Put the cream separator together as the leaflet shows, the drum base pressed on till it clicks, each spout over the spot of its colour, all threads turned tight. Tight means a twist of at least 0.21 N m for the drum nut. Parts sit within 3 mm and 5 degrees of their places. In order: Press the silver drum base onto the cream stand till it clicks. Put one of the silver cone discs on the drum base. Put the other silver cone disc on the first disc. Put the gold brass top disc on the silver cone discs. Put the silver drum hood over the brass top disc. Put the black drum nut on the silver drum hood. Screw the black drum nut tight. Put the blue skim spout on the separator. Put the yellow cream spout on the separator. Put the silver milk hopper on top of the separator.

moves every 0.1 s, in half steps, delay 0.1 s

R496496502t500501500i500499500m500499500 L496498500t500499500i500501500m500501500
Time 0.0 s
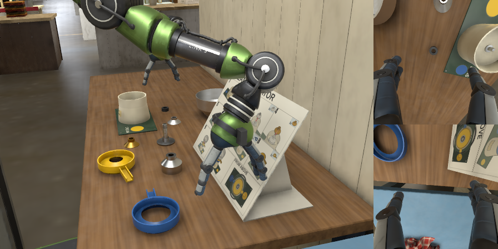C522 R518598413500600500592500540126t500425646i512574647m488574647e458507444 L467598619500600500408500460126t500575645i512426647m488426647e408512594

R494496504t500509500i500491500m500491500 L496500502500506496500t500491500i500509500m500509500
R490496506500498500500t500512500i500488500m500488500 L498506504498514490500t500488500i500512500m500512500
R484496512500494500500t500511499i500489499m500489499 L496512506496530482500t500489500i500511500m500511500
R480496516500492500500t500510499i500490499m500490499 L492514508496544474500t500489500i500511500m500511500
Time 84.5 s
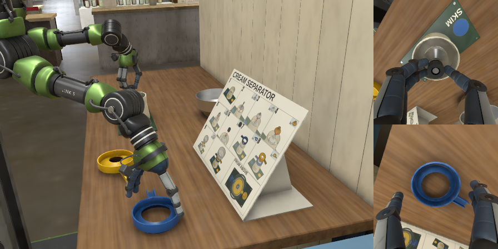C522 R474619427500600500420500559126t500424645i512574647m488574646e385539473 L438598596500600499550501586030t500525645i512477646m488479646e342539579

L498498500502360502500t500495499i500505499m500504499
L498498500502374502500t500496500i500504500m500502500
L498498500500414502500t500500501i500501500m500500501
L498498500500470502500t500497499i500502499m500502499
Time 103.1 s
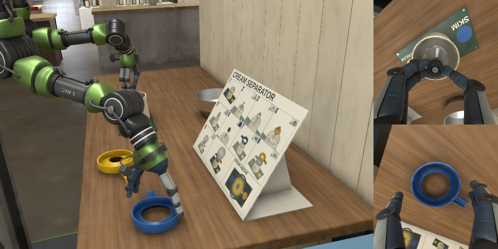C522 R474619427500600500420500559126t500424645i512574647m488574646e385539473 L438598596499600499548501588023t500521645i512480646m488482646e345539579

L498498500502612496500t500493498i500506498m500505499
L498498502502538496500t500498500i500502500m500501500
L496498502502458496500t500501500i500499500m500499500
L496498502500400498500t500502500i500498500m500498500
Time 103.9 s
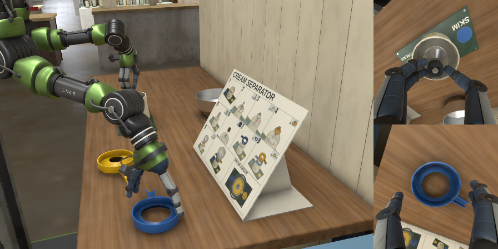C522 R474619427500600500420500559126t500424645i512574647m488574646e385539473 L438598596500600499528501596031t500526645i512476646m488478646e345539579

L498498500502366502500t500498500i500502500m500502500
L498498500500402502500t500496500i500502500
L498498500500450502500t500499500m500502500
L498498500498520502500t500495499i500505499m500505499
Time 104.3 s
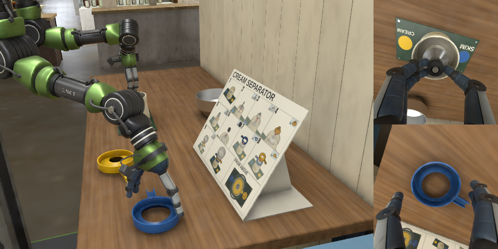C522 R474619427500600500420500559126t500424645i512574647m488574646e385539473 L438598596501600501459500591027t500523645i512479646m488479646e357539579

L498498500498578502500t500491497i500508498m500508498
L498500500500618500500
L496498500500634500500t500490497i500509497m500507498
L496498500500640498500i500509497
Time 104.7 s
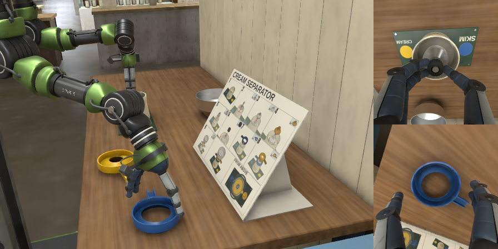C522 R474619427500600500420500559126t500424645i512574647m488574646e385539473 L438598596500600500501500600024t500522645i512480646m488482646e353539579

L496498500500640498500
L496498500502638498500
L496498502502632498500
L498498502502600496500
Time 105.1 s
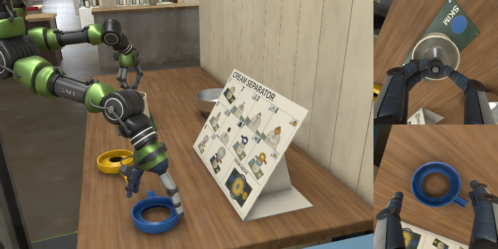C522 R474619427500600500420500559126t500424645i512574647m488574646e385539473 L438598595498600500573501568023t500522645i512480646m488482646e341539579

hold
L500496504500522496500
hold
hold
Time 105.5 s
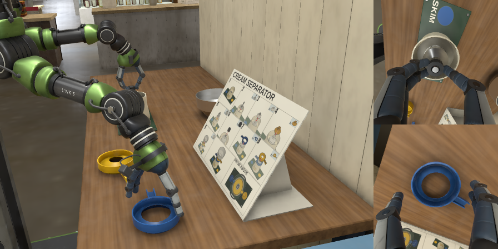C522 R474619427500600500420500559126t500424645i512574647m488574646e385539473 L438598595500600500592500540023t500521645i512480646m488482646e336538578

hold
L498500502500500500500
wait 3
L498498502500502498500t500494498i500508498m500506498
L498498502500498498500t500498499i500503499m500502499
L496498502500464500500t500501500i500499500m500499500
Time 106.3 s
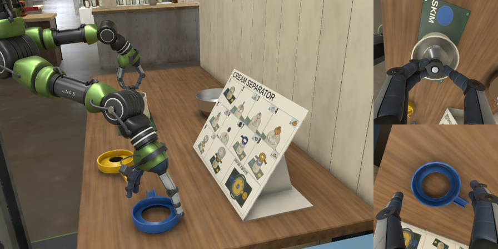C522 R474619427500600500420500559126t500424645i512574647m488574646e385539473 L438598595500600500592500539024t500521645i512479646m488481646e336538578

L496498502500424500500t500502500i500498500m500498500
L496498502500390500500t500503500i500497500m500497500
L498498502500372498500t500503500i500496500m500497500
L500498502502364498500
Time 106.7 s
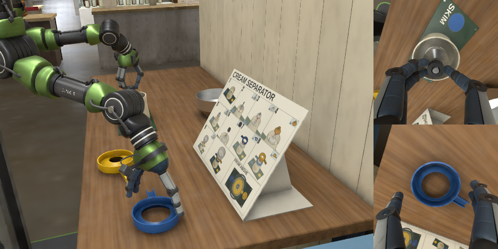C522 R474619427500600500420500559126t500424645i512574647m488574646e385539473 L438598596499600499567501574030t500525645i512477646m488479646e339538579

L500498502502360500500t500500501i500502500m500501500
L500498500500360500500t500496501i500505500m500503500
L498498500500362502500
L498498500500392502500t500499500i500501500m500501500
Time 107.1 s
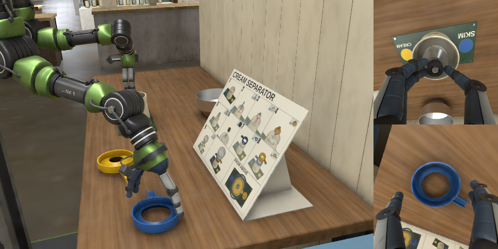C522 R474619427500600500420500559126t500424645i512574647m488574646e385539473 L438598596501600500492501600028t500524646i512478646m488479647e350539579

L496498500500436502500t500495498i500503499m500504499
L498498500500506502500t500491497i500507498m500507498
L498498500498568502500m500507498
L498498500500614502500t500493498
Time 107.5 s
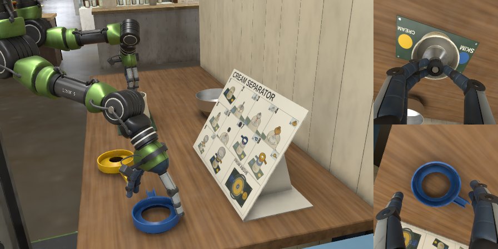C522 R474619427500600500420500559126t500424645i512574647m488574646e385539473 L438598596501600500463500593024t500522645i512479646m488481646e358539579

L498498500500632500500m500505499
L498498500500638500500t500493498i500507498
L498498500500640498500t500492497i500508498m500507498
L496498500500638498500t500490497
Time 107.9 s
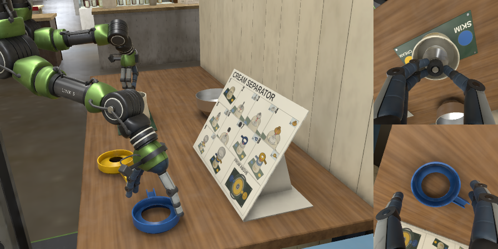C522 R474619427500600500420500559126t500424645i512574647m488574646e385539473 L438598596499600499537501593024t500522645i512480646m488481646e347539579

L496498500500634496500
L498496502502584496500t500495499i500504499m500504499
L498498502502504496500t500499500i500499500m500499500
L498498502500430498500t500502500i500498500m500498500
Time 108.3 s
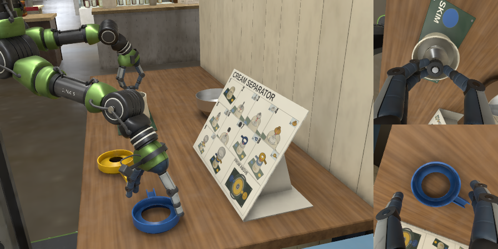C522 R474619427500600500420500559126t500424645i512574647m488574646e385539473 L438598595499600500586501551024t500522645i512480647m488481647e338538578

L498498502500386498500t500503500i500497500m500497500
L498498502500368498500t500503500i500496500m500497500
L498498502502362500500t500503500m500497500
L498498500502360500500t500499500i500501500m500501500
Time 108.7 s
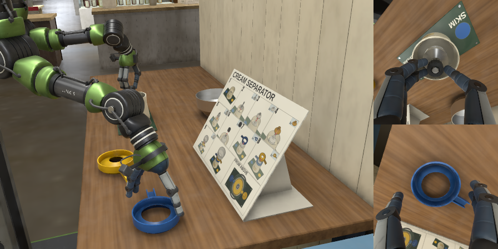C522 R474619427500600500420500559126t500424645i512574647m488574646e385539473 L438598596500600499540501592031t500525645i512476647m488478647e343539579

L498498500500360502500t500495499i500505499m500504499
L498498500500378502500t500495500i500505500m500503500
L498498500500418502500t500498500i500502500
L496498500500476502500t500496499i500503499m500504499
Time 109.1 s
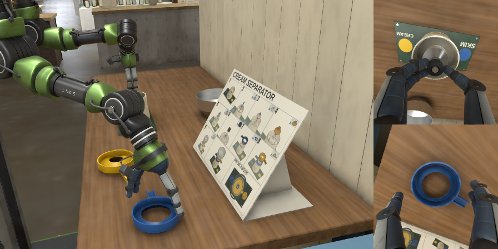C522 R474619427500600500420500559126t500424645i512574647m488574646e385539473 L438598596501600500464500593026t500523645i512479647m488480646e356539579

L496498500500546502500t500492497i500506498m500506498
L498498500500598502500t500494498i500504499m500504499
L498498500500628500500t500493498i500506499m500505499
L498498500500638500500t500492498i500507498m500506499
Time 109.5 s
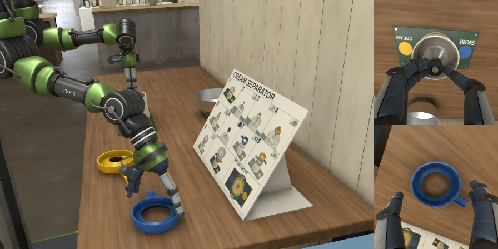C522 R474619427500600500420500559126t500424645i512574647m488574646e385539473 L438598596500600500489500599024t500521645i512479646m488481646e355539579

L498498500500640500500t500491497i500508497m500507498
L498498500500638498500
L498498500500634498500
L498496502502612496500t500493498i500505499m500505499
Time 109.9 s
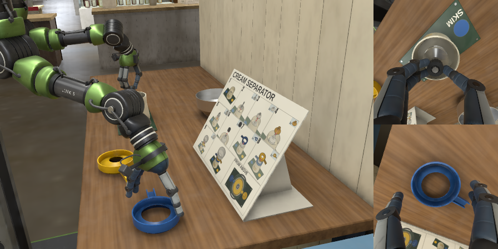C522 R474619427500600500420500559126t500424645i512574647m488574646e385539473 L438598596498600499564502576023t500521645i512480646m488482646e343539579

L498498502502538496500t500498500i500501500m500501500
L496498502502460496500t500501500i500499500m500499500
L496498502500400498500t500502500i500499500m500498500
L496498502500374498500t500503500i500497500m500496500
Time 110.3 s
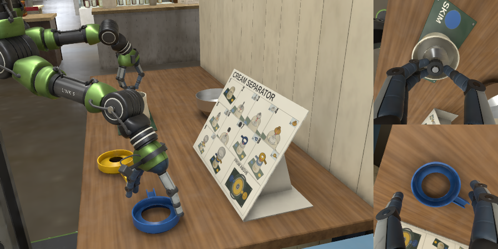C522 R474619427500600500420500559126t500424645i512574647m488574646e385539473 L438598595499600500576501565026t500523645i512479646m488481647e338538578

L498498502502364500500t500503500i500496500
L500498502502362500500t500501500i500502500m500501500
L500498500502362500500t500496499m500504499
L498498500500366500500t500498500i500502500m500502500
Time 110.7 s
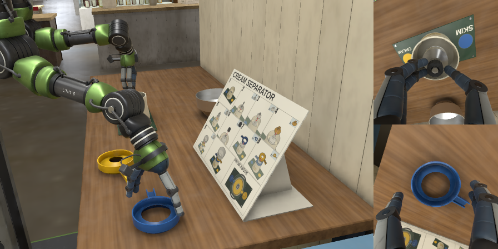C522 R474619427500600500420500559126t500424645i512574647m488574646e385539473 L438598596501600500507500600030t500526645i512478646m488478647e348539579

L498498500500402502500t500496500m500499500
L498498500500450502500t500499500i500502500m500502500
L498498500500520502500t500495499i500505499m500505499
L498498500498578502500t500493498i500507498m500507498
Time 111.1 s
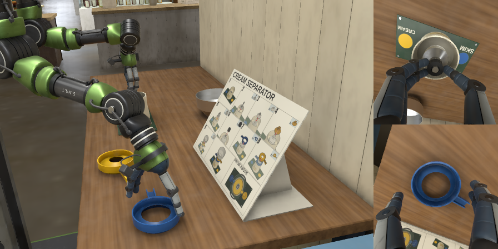C522 R474619427500600500420500559126t500424645i512574647m488574646e385539473 L438598596501600500458500591026t500523645i512479647m488480646e358539579

L498498500500618500500i500507498
L496498500500634500500t500491497i500509497m500507498
L498498500500640498500t500490497
L496500500500640500500i500510497m500505499
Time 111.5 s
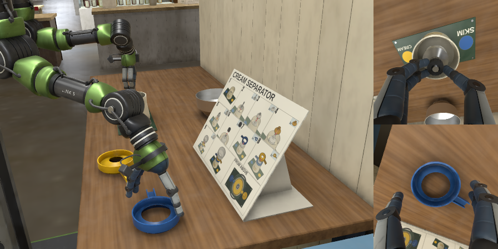C522 R474619427500600500420500559126t500424645i512574647m488574646e385539473 L438598596500600499521501598023t500522645i512480646m488483646e350539579

L496500500502638498500
L496500502502632498500
L494498505502600496500
L495498507502558496500
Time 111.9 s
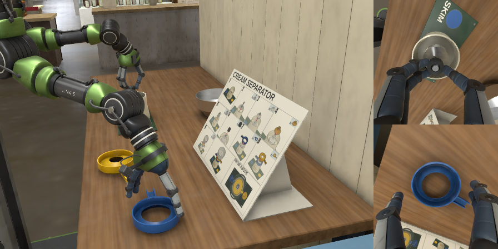C522 R474619427500600501420500559126t500424645i512574647m488574646e385539473 L438598595498600500584502554022t500521645i512479647m488485646e339538578

hold
hold
hold
hold
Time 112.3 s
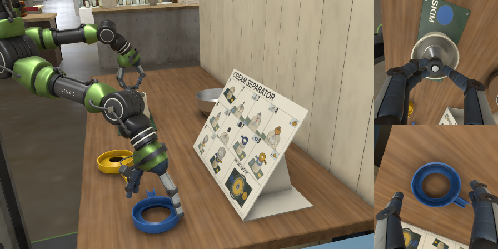C522 R474619427500600501420500559126t500424645i512574647m488574646e385539473 L438598595500600500592500540022t500521645i512479647m488484646e336538578

L496500502t500492498m500503499
hold
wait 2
L498500502
hold
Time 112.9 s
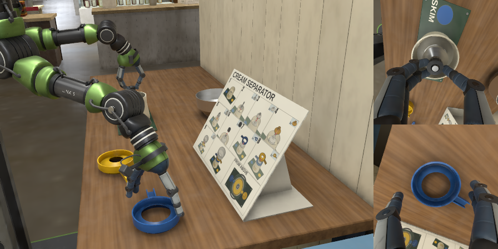C522 R474619427500600500420500559126t500424645i512574647m488574646e385539473 L438598595500600501592500540022t500521645i512479647m488484646e336538578

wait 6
Lt500493497
L496500504t500497499i500505499m500501500
L497500506498492500500t500501500i500499500m500499500
L495500507498458500500t500502500i500498500m500498500
L495500507498418500500t500503500i500497500m500497500
L494500505500386500500t500503500i500496500m500497500
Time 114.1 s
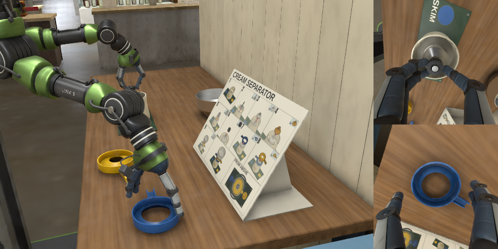C522 R474619427500600500420500559126t500424645i512574647m488574646e385539473 L438598595500600500589500545026t500522645i512477647m488482646e337538578

L498498502502370500500t500503500i500497500m500497500
L500498502502364500500
L500498500502362500500t500499500i500503499m500502500
L498498500502362500500t500496501i500506500m500504501
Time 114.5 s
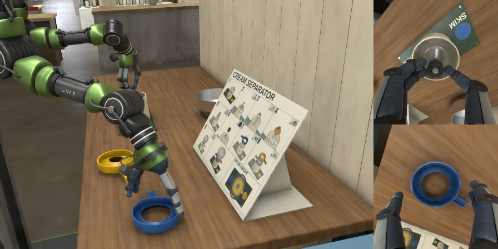C522 R474619427500600500420500559126t500424645i512574647m488574646e385539473 L438598596500600499539501592033t500526645i512474647m488478646e345539579

L498498500500366502500i500505500m500504500
L498496500500398502500t500496500i500504500m500505500
L496498500500440502500t500499500i500505500m500501500
L496498500t500495498i500503499m500503498
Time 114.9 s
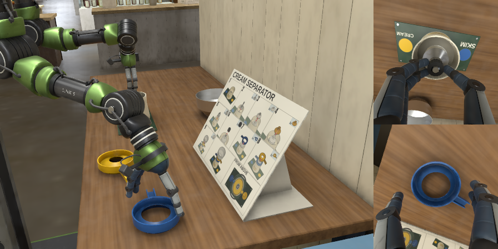C522 R474619427500600500420500559126t500424645i512574647m488574646e385539473 L438598596501600500464500593026t500523646i512479647m488481647e357539579

Lt500482493i500511496m500513495
Lt500475489i500517493m500519492
Lt500477490
Lt500475489i500519493m500520492
